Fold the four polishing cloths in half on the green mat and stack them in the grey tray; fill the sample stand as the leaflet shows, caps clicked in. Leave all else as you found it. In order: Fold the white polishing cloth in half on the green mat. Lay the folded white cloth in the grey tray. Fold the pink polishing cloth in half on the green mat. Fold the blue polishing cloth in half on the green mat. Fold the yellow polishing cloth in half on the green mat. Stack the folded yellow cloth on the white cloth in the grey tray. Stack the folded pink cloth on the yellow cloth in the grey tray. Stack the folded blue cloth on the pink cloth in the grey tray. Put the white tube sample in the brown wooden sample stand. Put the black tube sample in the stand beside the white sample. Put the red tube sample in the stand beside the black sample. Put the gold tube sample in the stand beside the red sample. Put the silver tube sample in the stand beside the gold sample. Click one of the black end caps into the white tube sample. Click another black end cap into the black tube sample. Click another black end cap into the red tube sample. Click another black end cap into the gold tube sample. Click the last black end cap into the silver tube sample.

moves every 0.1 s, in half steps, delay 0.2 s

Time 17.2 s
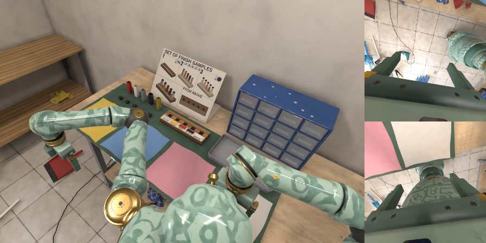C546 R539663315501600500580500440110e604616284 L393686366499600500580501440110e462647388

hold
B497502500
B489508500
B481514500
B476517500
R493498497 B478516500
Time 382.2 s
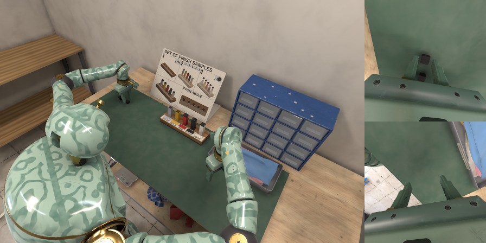C546 R539686355500600500585500553066e537642283 L424717494500600500436500423029e363660455

L499504498
hold
L500500500
L500500500500500500493
hold
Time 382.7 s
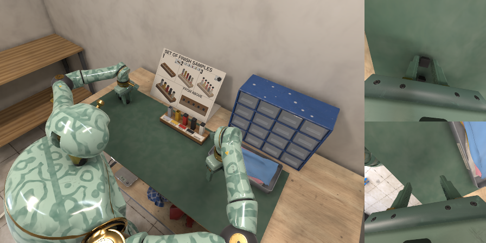C546 R539686355500600500585500553066e537642283 L424719494501600500436500423029e363660455

hold
hold
L500498500500500500489
hold
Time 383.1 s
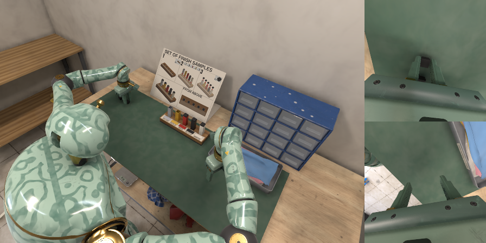C546 R539686355500600500585500553066e537642283 L424719494501600500436500423022e363660455

hold
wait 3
L499486498
L499470498
L502454496
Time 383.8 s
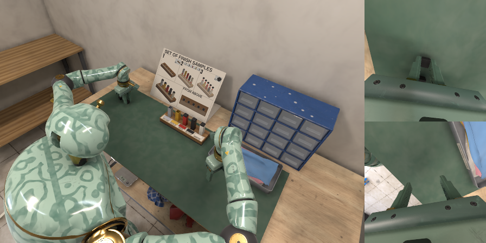C546 R539686355500600500585500553066e537642283 L424719494500600500436500423020e363660455

L507446493
L521442485501498502500
L538444474
L555446464500498500500
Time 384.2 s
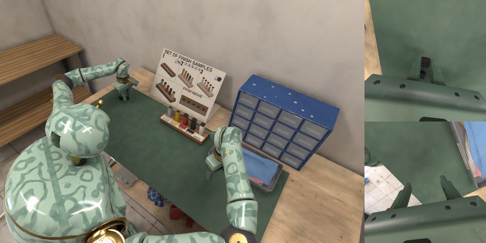C546 R539686355500600500585500553066e537642283 L425709493501600500436500423020e364659456

L570450457500498500500
L577456453500498500500e554484519
L579460454500498500500e560480517
L577466457e561480515
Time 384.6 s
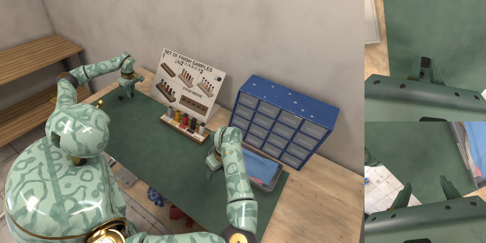C546 R539686355500600500585500553066e537642283 L437699485500600501438501422020e374657459

L575472461499498498500
L576476470
L578478478500498500500
L582480480500498500500
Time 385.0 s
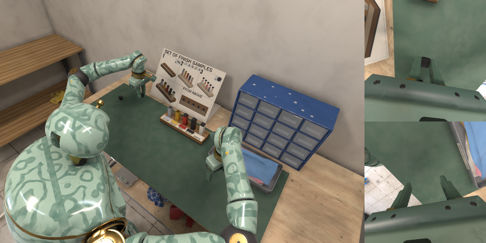C546 R539686355500600500585500553066e537642283 L453692477500600500439500421020e387653462

L585482481500498500500
L581488476
L580492470502498499500
L579498461
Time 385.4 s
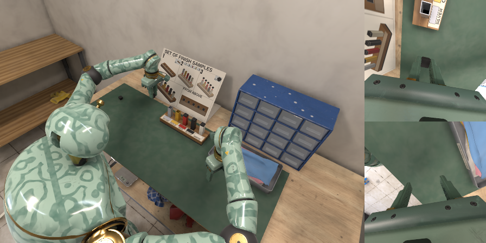C546 R539686355500600500585500553066e537642283 L471688473499600500440500420020e404650461

L579502454
L578506447499500498500
L574508448
L562512455
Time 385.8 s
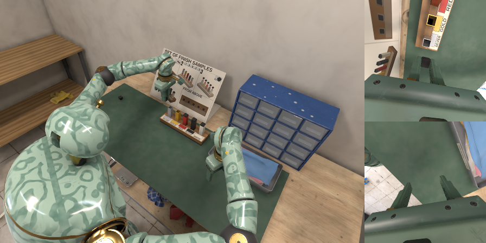C546 R539686355500600500585500553066e537642283 L487688465499600501441500420020e420650458

L547516466
L529520478
L514520489
L504514495
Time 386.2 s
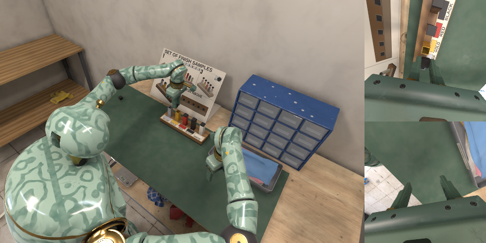C546 R539686355500600500585500553066e537642283 L499691456500600500441500419020e430651455

hold
hold
hold
L498500501
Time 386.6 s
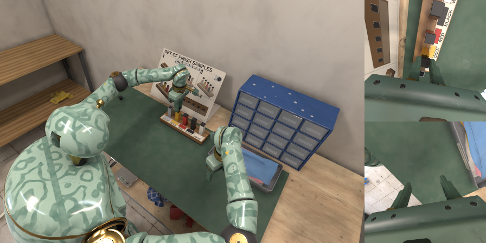C546 R539686355500600500585500553066e537642283 L501694455500600500441500419020e430653454

L498504501
L497508502
L498508501
L498506501
L499504498
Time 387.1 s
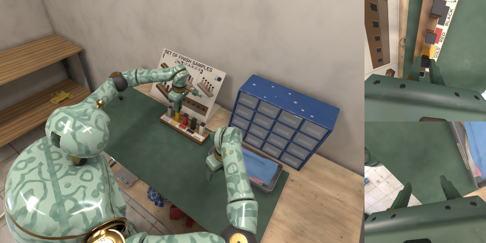C546 R539686355500600500585500553066e537642283 L500695456500600500441500419020e430654455

L499504498
L499504498
L500504500
L500502500
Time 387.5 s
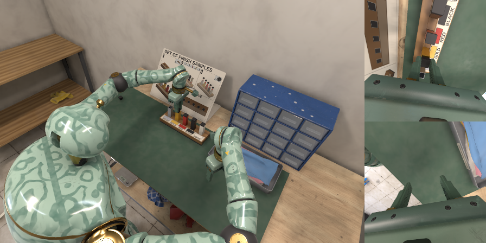C546 R539686355500600500585500553066e537642283 L500696456500600500441500419020e430654455

L499502498
L499504498
hold
L498504501
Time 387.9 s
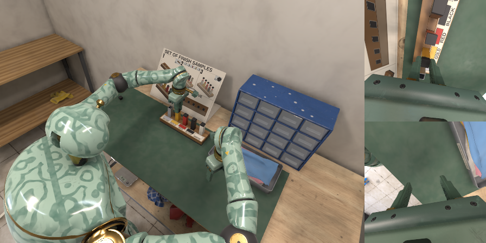C546 R539686355500600500585500553066e537642283 L500697456500600500441500419020e430655455

L499504498
L499504498
L499502498
hold
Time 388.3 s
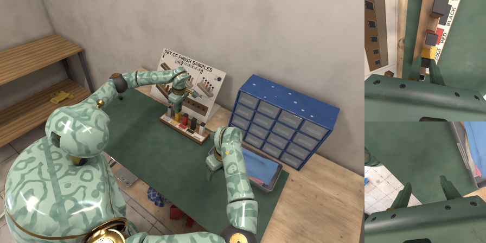C546 R539686355500600500585500553066e537642283 L500698456500600500441501419020e430655455

hold
L498506501
L498510501
L497516499
L497522499
L498526501
L498530501
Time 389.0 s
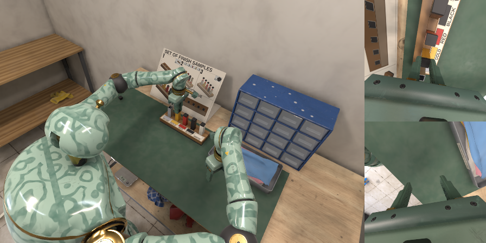C546 R539686354500600500585500553066e537642283 L501699456501600501441501419020e429656455

L498532501
L497534502
L498536504
hold
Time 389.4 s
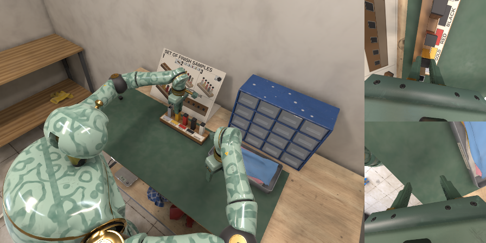C546 R538686354500600500584500553066e537642283 L501699455501600501441502419020e429656455

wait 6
L499510503
L499516503
L498512501
L496504500
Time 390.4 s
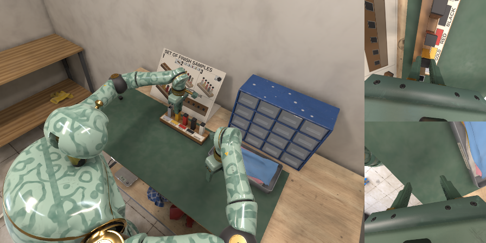C546 R539686354500600500585500553066e537642283 L501699456501600500441501419020e430656455

L497498502
L498494501
L497492499
L499494498
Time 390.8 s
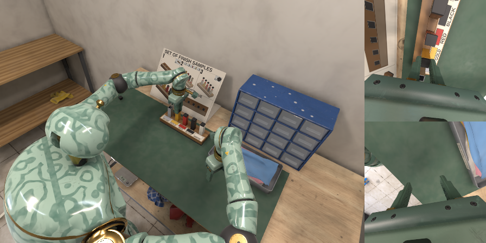C546 R539686355500600500585500553066e537642283 L500698456500600500441500419020e429655455

hold
hold
hold
L499502498
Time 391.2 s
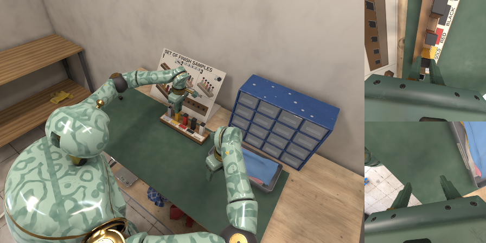C546 R539686355500600500585500553066e537642283 L500698456500600500441500419020e430655455

L499504498
L498506501500500500515
hold
hold
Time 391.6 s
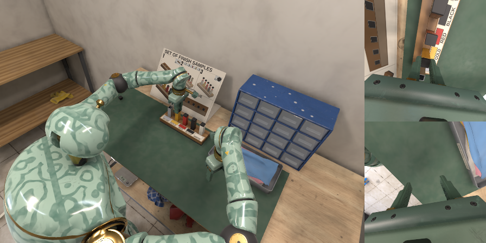C546 R539686355500600500585500553066e537642283 L500699456500600500441500419035e429655455

hold
hold
hold
hold
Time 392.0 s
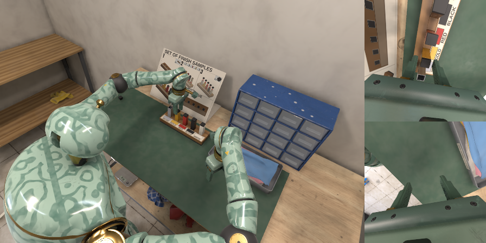C546 R539686355500600500585500553066e537642283 L500699456500600500441500419035e429656455

L499482498
L497466499
L487464501500502500500
L470472504500504500500
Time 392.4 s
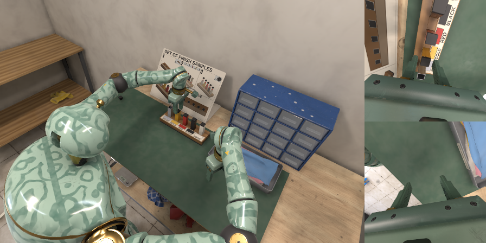C546 R539686355500600500585500553066e537642283 L500695456500600500441500419035e429654455

L437482513500506500500
L409488520500508500500
L392494526500510500500
L392496534498510501500
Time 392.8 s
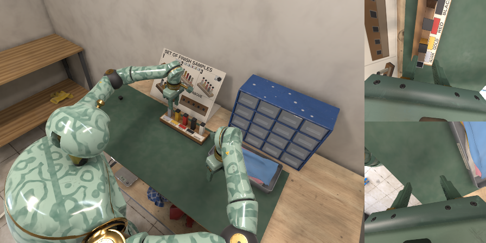C546 R539686355500600500585500553066e537642283 L489691458500600501437501422035e418652459

L399498541
L404502547499504503500
L405506551
L402508555501502502500
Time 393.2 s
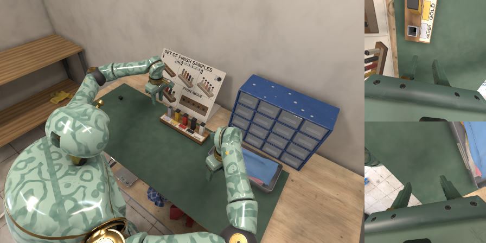C546 R539686355500600500585500553066e537642283 L468691466500600500434500425035e398653462

L401508556500502500500
L402512558500502500500
L403514560
L405518559501502502500
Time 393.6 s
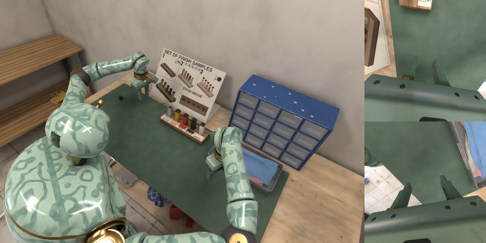C546 R539686355500600500585500553066e537642283 L448693478501600500432500426035e380655461

L408520556
L414524555501502502500
L421526551
L428528547500502500500
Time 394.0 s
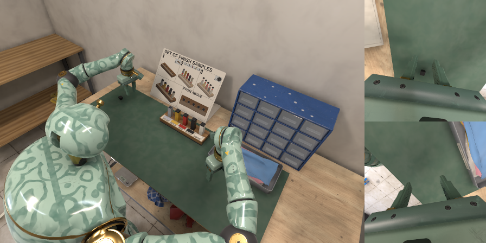C546 R539686355500600500585500553066e537642283 L429697490500600500431500427035e367657457

L436530541
L446534535501502502500
L460540527501502502500
L473544521
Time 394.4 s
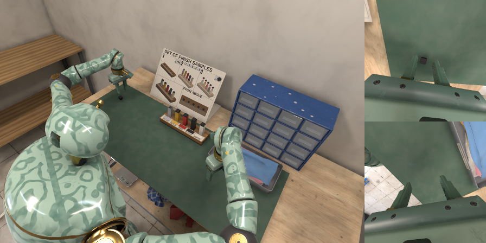C546 R539686355500600500585500553066e537642283 L414705500500600500430500428035e361659454

L482544513
L490538506
L497522502
hold
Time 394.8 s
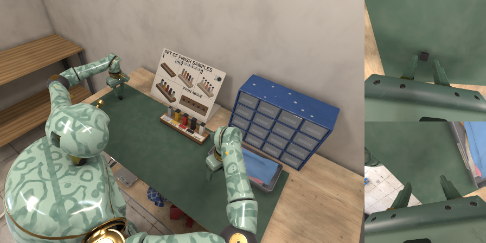C546 R539686355500600500585500553066e537642283 L411713502500600500430499428035e359660453

hold
L499498498
hold
L500502500500502500500
L502504499
L503510501500504500500
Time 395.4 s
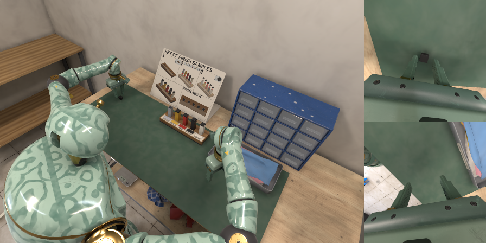C546 R539686355500600500585500553066e537642283 L411714502500600500430500429035e359660453

L503514501502504499496
L500516500
L497516499
L499512498
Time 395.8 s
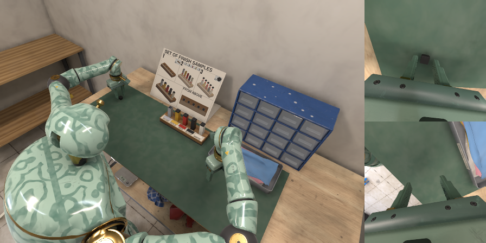C546 R539686355500600500585500553066e537642283 L412716503500600500428500430031e359660453

L500508500
hold
hold
hold
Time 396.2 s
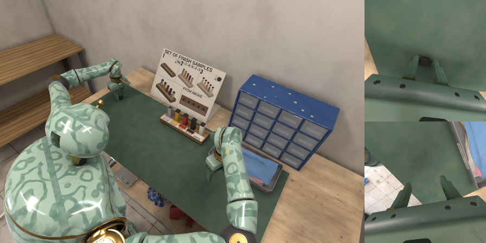C546 R539686355500600500585500553066e537642283 L412719503500600500428500430031e359660453

L499500498500502500491
hold
hold
L500498500
L500498500500500500489
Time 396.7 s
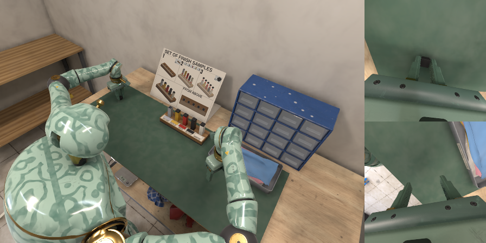C546 R539686355500600500585500553066e537642283 L412719503500600500428500431022e359660453

hold
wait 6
L499488498
L499474498
L501458497499498498500
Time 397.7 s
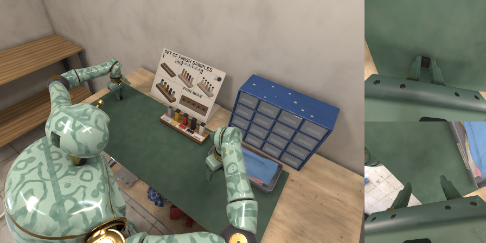C546 R539686355500600500585500553066e537642283 L412719503500600500428500431020e359660453

L507446496
L518444487500496500500
L533444477501494502500
L549448470500494500500
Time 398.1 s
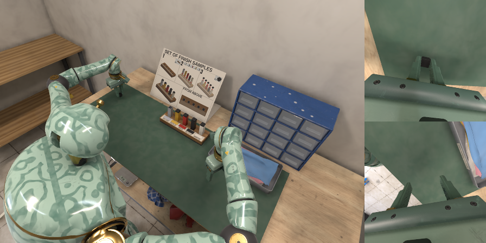C546 R539686355500600500585500553066e537642283 L413710502501600500428501430020e360659453

L561452462498494501500
L568456458498494501500
L573460455500494500500
L573466458499496498500e544484518
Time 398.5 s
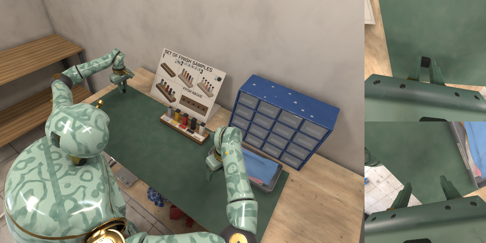C546 R539686355500600500585500553066e537642283 L423700495500600500432500427020e366658456

L572472461499496498500e548482517
L572474468499494498500e552482515
L570478473500494500500
L575478480500494500500
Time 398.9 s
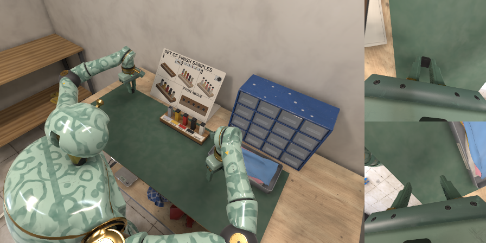C546 R539686355500600500585500553066e537642283 L439693487500600500434500424020e376655460

L576482482
L577486481499496498500
L578488478499494498500
L575492473
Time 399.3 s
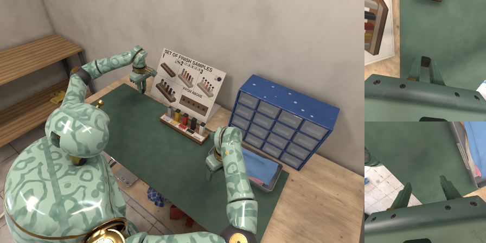C546 R539686355500600500585500553066e537642283 L454689483500600500437500422020e390652462

L572494465500496500500
L573498458
L574502452
L573506451
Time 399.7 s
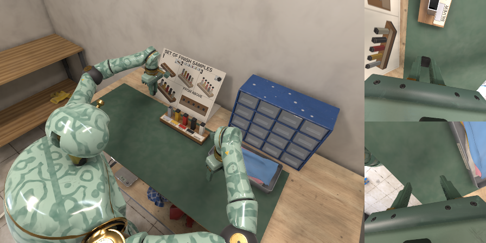C546 R539686355500600500585500553066e537642283 L470687477500600499440499420020e404651462

L570508453501498497500
L557510458
L541514468500498500500
L525518480
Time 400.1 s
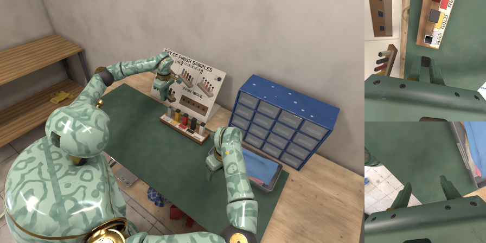C546 R539686355500600500585500553066e537642283 L485689467500600500441500419020e416652459

L513520490
L504514495
hold
hold
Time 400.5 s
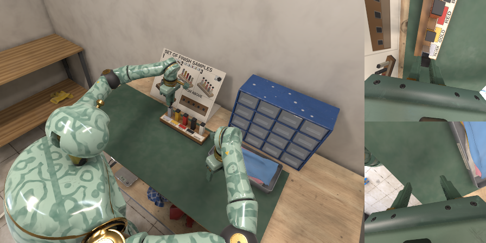C546 R539686355500600500584500553066e537642283 L490693464500600500441500419020e420654459

hold
L498500501
L498504501
L498508501
L499508498
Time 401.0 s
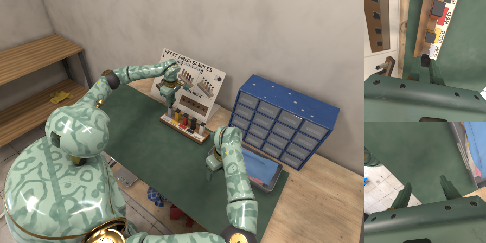C546 R539686355500600500585500553066e537642283 L490693464500600500441500419020e420654459

L499506498
L499504498
L498504501
hold
